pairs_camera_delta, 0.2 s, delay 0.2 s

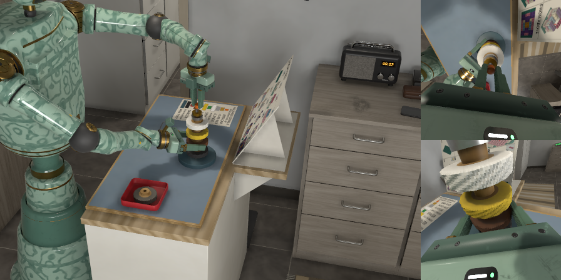R -43 5 2102, 92 5 40, 32 51 -80, 77. L -44 -127 2013, -1 83 56, 81 33 -48, 17. Base. Camera 1245, 1 -83 -55

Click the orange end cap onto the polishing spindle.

R: position x=+0 y=+0 z=+0 grip=-10 | L: position x=-1 y=+4 z=+4 rotation rx=+0.0 ry=-0.7 rz=+0.2 grip=-17 | base forward=+0 left=+0 turn_left=+0.0
